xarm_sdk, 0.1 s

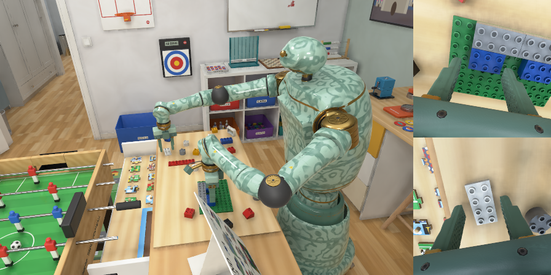R 702 -265 33, 0 1 -100, -99 -17 0, 48. L 523 152 62, 1 1 -100, -5 -100 -1, 55. Base. Camera 603 981 780, -7 -87 -49, -99 11 -4
right.set_servo_cartesian([702.4, -264.7, 33.0, -179.8, 0.3, -80.3])
right.set_gripper_position(368)
left.set_servo_cartesian([522.7, 152.2, 61.6, -179.6, -0.4, -3.0])
left.set_gripper_position(422)
base.move(0.0, 0.0, 0.0)

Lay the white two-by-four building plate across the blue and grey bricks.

right.set_servo_cartesian([702.9, -264.7, 23.2, -179.7, 0.2, -80.3])
left.set_servo_cartesian([505.3, 179.2, 75.9, -179.6, -0.3, -6.5])
